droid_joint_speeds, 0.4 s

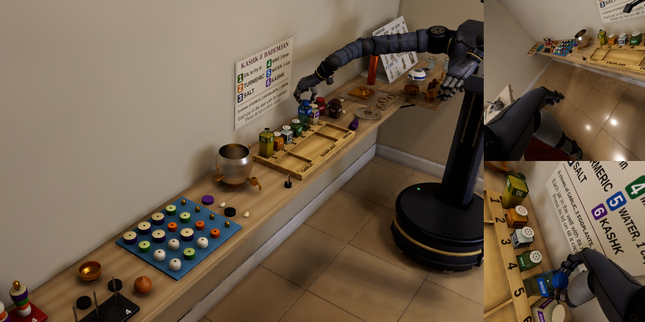R joints 73 59 -67 67 -138 84 -123, 599 -584 168, -17 -10 -98, 58 -81 -2, 28, tips 15 24 124, 24 66 125, 6 67 125, -10 43 56, -22 42 51. L joints 86 18 -54 99 60 -102 45, 545 15 367, 0 0 -100, -93 37 0, 96, tips 15 12 123, 21 -106 124, 4 -106 125, -13 -107 122, -28 -104 102. Torso joints 675. Base. Camera 2464 506 1192, -67 -52 -53, -62 79 1

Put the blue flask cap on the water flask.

[0.00, 0.00, 0.00, 0.00, 0.00, 0.00, 0.00, 0.58, 0.002, -0.019, 0.001, 0.000, 0.027, 0.000, 0.000, 0.024, 0.000, 0.000, -0.003, 0.006, -0.002, 0.000, 0.003, 0.00, 0.00, 0.00, 0.00, 0.00, 0.00, 0.00, 0.00, 0.000, 0.000, 0.000, 0.000, 0.000, 0.000, 0.000, 0.000, 0.000, 0.000, 0.000, 0.000, 0.000, 0.000, 0.000, 0.000, 0.000, 0.000, 0.000]
